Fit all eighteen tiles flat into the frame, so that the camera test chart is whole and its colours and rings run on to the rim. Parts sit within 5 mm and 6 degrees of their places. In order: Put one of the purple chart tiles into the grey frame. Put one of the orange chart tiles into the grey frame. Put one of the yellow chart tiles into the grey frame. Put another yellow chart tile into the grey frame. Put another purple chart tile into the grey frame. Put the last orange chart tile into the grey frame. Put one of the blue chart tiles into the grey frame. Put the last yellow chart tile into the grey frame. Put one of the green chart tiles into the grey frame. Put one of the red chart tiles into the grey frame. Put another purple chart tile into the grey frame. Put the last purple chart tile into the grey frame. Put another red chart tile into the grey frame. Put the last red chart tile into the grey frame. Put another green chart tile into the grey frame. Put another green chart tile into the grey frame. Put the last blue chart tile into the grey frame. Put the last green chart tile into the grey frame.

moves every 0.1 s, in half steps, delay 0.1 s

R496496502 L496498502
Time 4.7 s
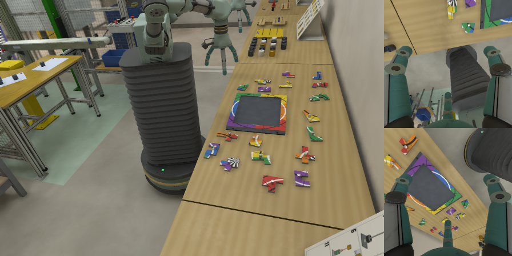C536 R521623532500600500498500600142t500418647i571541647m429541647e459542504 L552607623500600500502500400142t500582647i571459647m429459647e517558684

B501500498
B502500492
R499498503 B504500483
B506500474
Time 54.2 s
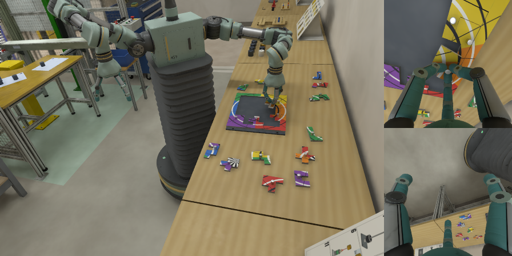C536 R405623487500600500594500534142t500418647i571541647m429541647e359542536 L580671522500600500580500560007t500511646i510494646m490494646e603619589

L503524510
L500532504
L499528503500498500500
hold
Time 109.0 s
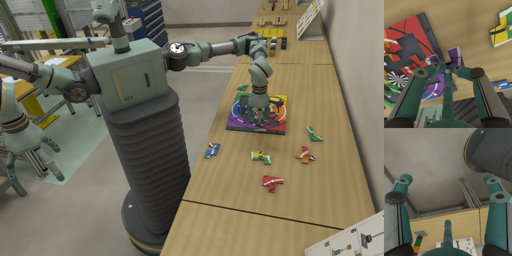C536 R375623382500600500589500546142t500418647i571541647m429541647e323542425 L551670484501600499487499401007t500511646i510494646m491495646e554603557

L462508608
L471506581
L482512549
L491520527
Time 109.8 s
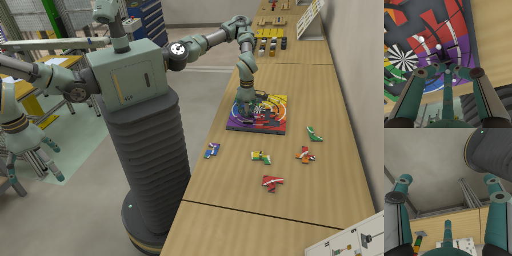C536 R375623382500600500589500546142t500418647i571541647m429541647e323542425 L544676504500600500486500401007t500511646i510494646m491495646e546594571

L498500501
hold
hold
L499500503
L499502503
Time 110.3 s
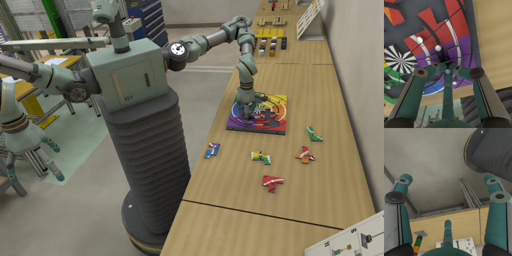C536 R375623382500600500589500546142t500418647i571541647m429541647e323542425 L544677504500600500486500401007t500511646i510494646m491495646e546595570

L499508503
L498512501
L498512501
L498510501
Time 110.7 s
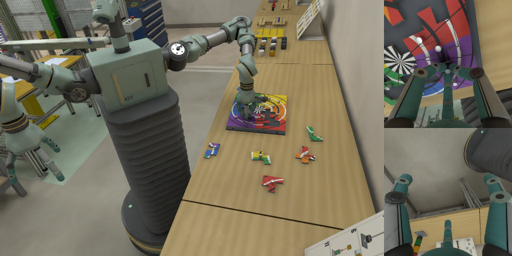C536 R375623382500600500589500546142t500418647i571541647m429541647e323542425 L544679504500600500486500401007t500511646i510494646m491495646e547595570

Li487509492
hold
hold
L498498501t500492496i490506494m510506494
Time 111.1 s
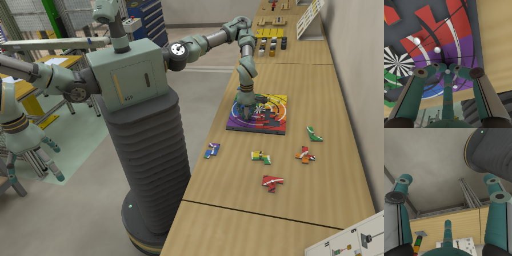C536 R375623382500600500589500546142t500418647i571541647m429541647e323542425 L544680504500600500486500401007t500511646i510494646m491495646e547595569

L498500501t500497499i497502498m503502498
Lt500501500i501500500m499500500
L498496501t500502500i502499500m498499500
L498482501t500503500i502499500m497499500
L499464498500496500500t500504500i503498500m496498500
L499452485500486500500t500505500i504497500m495497500
L500452464500470500500t500504500
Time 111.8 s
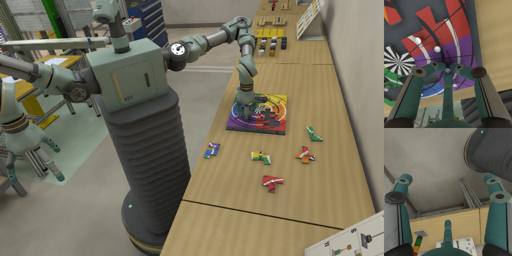C536 R375623382500600500589500546142t500418647i571541647m429541647e323542425 L544677504500600500487500401015t500516646i514492647m487493646e547594570

L502462432500446500500
L506474403500424500500
L508482380500404500500
L507486365500392500500
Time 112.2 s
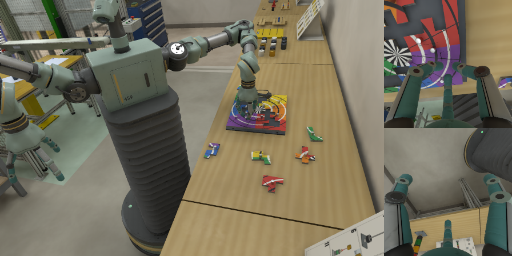C536 R375623382500600500589500546142t500418647i571541647m429541647e323542425 L545671494500600500512500401022t500519646i516490647m484491646e551599563

L508486358500386500500e544570355
L507488356500384500500e534558347
L507490356500384500500
L507492356500384500500
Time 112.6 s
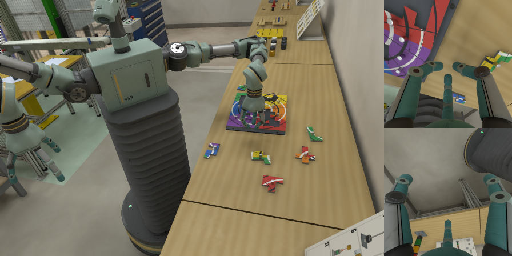C536 R375623382500600500589500546142t500418647i571541647m429541647e323542425 L547670468499600500575500434022t500519646i516490647m483491646e560613534

L507496356499384498500
L509498355499384498500
L507502356499384498500
L507504356500384500500
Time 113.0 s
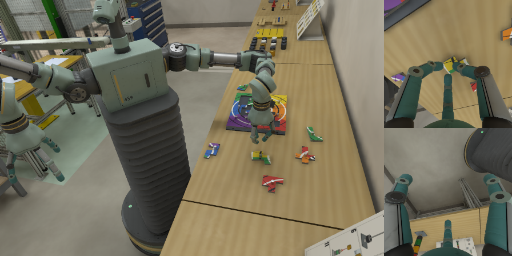C536 R375623382500600500589500546142t500418647i571541647m429541647e323542425 L548669446500600500599500488022t500519646i516490647m483491646e560618515

L507508356500384500500e462512356
L507510360500386500500e458492360
L508510371499396498500e455480373
L508510389499410498500e454480389
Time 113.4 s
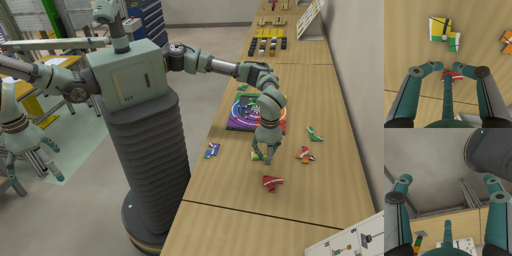C536 R375623382500600500589500546142t500418647i571541647m429541647e323542425 L550671418499600501580500560022t500519646i516490647m483491646e552620485

L507516419498432496500e459492418
L504524449499454498500
L501520475
L500512491497490499500
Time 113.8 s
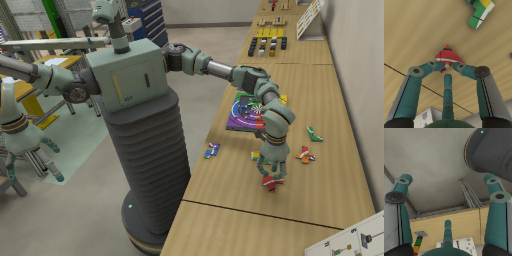C536 R375623382500600500589500546142t500418647i571541647m429541647e323542425 L551674404500600501551499586022t500519646i516490647m483490646e546619474

L502502499
hold
hold
hold
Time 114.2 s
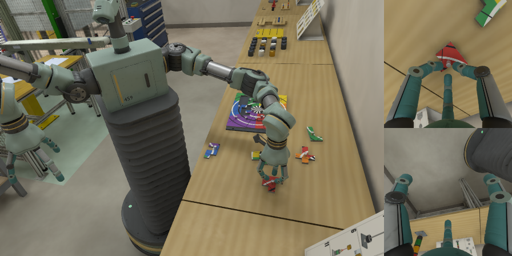C536 R375623382500600500589500546142t500418647i571541647m429541647e323542425 L551675403500600500549500587022t500519646i516490647m483490646e546620474

hold
hold
L500496504
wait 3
L501512502
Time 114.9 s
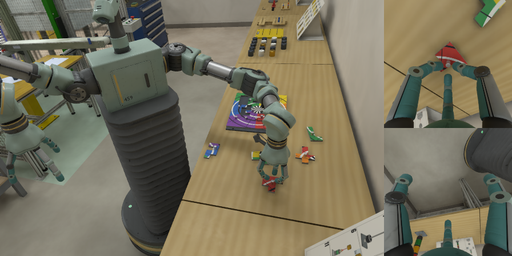C536 R375623382500600500589500546142t500418647i571541647m429541647e323542425 L551675404500600500549500587022t500519646i516490647m483490646e546620474

L501528502t500496500i496503500m503502500
L501536502t500495500m504502500
L501532502t500495500i495503500m504502500
L499518503t500495500i495503500m504502500
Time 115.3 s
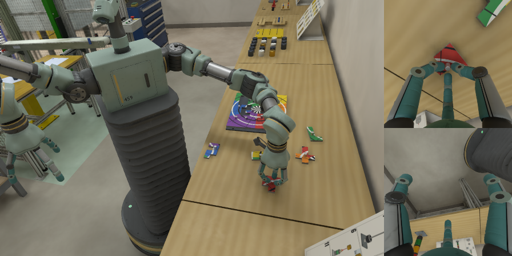C536 R375623382500600500589500546142t500418647i571541647m429541647e323542425 L551680404500600500549500587014t500514647i513493647m487492647e546623474

Lt500495500i495503500m504503500
Lt500495500i495503500m504503500
Lt500498499i497502498m502501499
L499500503t500494496i492505494m508504495
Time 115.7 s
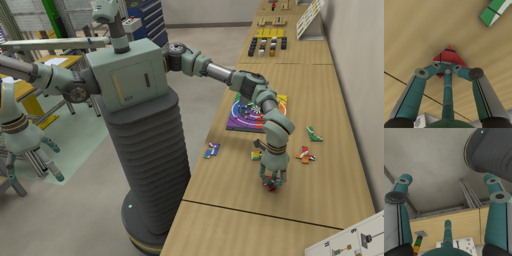C536 R375623382500600500589500546142t500418647i571541647m429541647e323542425 L551681404500600500549500587009t500512648i510494648m488493648e546624474

L499498503t500490494i487508491m513507492
L499486503t500489494i486508491m514508491
L500470504500502500500
L504452516500514500500
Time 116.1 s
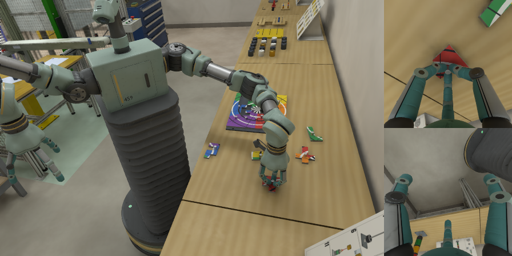C536 R375623382500600500589500546142t500418647i571541647m429541647e323542425 L551680404500600500550500587007t500511646i510495646m490494646e546623475

L508440534500532500500t500492496i488506494m511506494
L514442564500558500500t500493497i490505495m509505495
L520452586500582500500
L526470610500604500500
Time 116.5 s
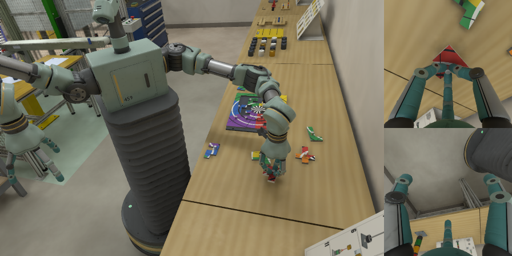C536 R375623382500600500589500546142t500418647i571541647m429541647e323542425 L553671412500600500572500570007t500511646i510494647m489494646e552617483

L528478620501616502500t500492496i490506494
L530486628501622502500t500491495i488507493m511506494
L528488629503624501500t500490495i487508492m512507493
L529490631500624500500m513508492
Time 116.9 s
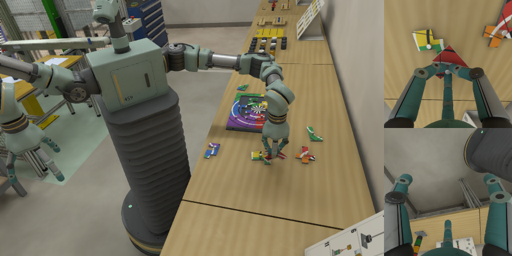C536 R375623382500600500589500546142t500418647i571541647m429541647e323542425 L558669432500600500600500508007t500511646i510495647m489494646e559611503

L528492629500626500500t500490495i486508492
L530494628500624500500
L530498628502626499500m513507492
L528502629502626499500
